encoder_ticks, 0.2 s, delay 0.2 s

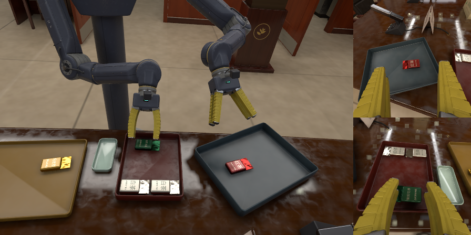R joints 32 -11 -53 80 9 -105 -82, 650 111 834, 73 -16 -66, -21 -98 0, 64. L joints 38 52 -47 105 40 -73 -102, 704 401 928, 78 11 -61, 14 -99 0, 110. Camera 1220 64 1426, -73 20 -65, 20 98 8
2416,1928,1441,2958,2152,850,1110,64,2483,2644,1508,3244,2504,1221,883,110

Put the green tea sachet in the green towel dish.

2415,1935,1430,2938,2143,877,1117,63,2483,2643,1508,3244,2505,1222,883,110
